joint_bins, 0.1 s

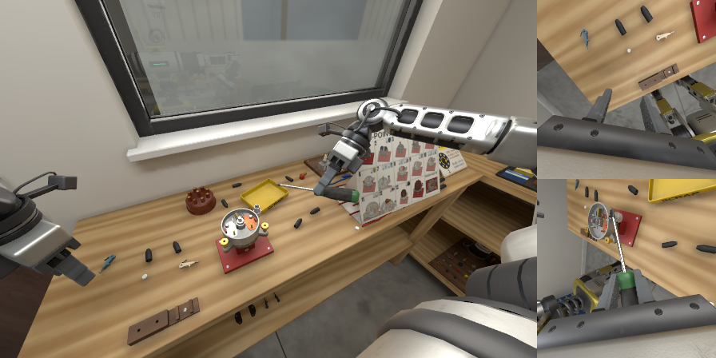R joints 106 84 -109 103 -52 79 -15, 369 -311 201, -5 61 -79, 47 -68 -56, 27. L joints 111 50 -110 114 -80 81 18, 400 200 188, 0 0 -100, -68 -73 0, 50. Torso joints 479. Base. Head -27 38. Camera 117 -39 505, 71 -35 -61, -45 -89 0

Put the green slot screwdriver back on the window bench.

123 128 127 127 125 124 110 0 128 128 128 128 128 128 128 116 128 128 128 128 128 128
